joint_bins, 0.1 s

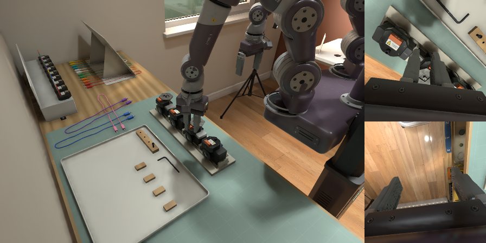R joints -39 23 5 112 0 40 39, 348 45 220, 0 0 -100, 0 100 0, 94. L joints 52 15 25 120 1 21 -111, 239 416 146, -1 -2 -100, 85 52 -2, 23. Torso joints 759. Base. Camera -256 793 657, 65 -44 -62, -56 -83 0

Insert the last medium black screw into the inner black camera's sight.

128 128 128 128 128 128 128 255 126 142 124 110 126 134 134 62 128 128 128 128
